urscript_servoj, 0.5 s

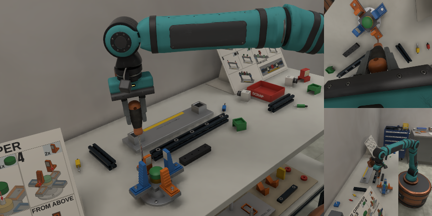R joints -54 18 70 0 92 76, 519 628 224, 0 -1 -100, 38 93 -1, 31. Camera -116 944 620, 75 -47 -47, -57 -81 -9
servoj([-0.9419, 0.3153, 1.2280, -0.0043, 1.6001, 1.3301])
rq_move(182)

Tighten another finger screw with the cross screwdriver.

servoj([-0.9394, 0.3100, 1.2348, -0.0027, 1.5917, 0.0685])
rq_move(204)
